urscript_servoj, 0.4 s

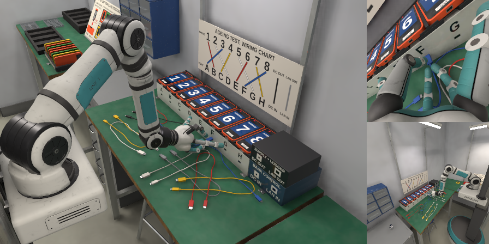R joints -28 59 114 -152 60 -3, 651 202 50, 91 3 -41, -41 -1 -91, 15, tips 0 -14 147, 112 -36 130, 9 13 147, -9 14 147, -109 -35 133. Torso joints 737. Base. Camera 50 -676 861, 41 71 -57, 86 -51 -1
servoj([-0.4938, 1.0369, 1.9870, -2.6490, 1.0485, -0.0588])
rq_move(231)
set_thumb([0.000, -0.014, 0.147])
set_index([0.112, -0.036, 0.130])
set_middle([0.009, 0.013, 0.147])
set_ring([-0.009, 0.014, 0.147])
set_little([-0.109, -0.035, 0.133])
set_torso([0.737])
set_base([0.000, 0.000, 0.0000])

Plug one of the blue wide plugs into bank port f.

servoj([-0.4823, 0.8984, 2.0432, -2.6125, 0.7985, -0.1188])
rq_move(212)
set_thumb([0.000, -0.020, 0.147])
set_index([0.113, -0.037, 0.129])
set_middle([0.013, 0.020, 0.147])
set_ring([-0.012, 0.016, 0.147])
set_little([-0.112, -0.036, 0.129])
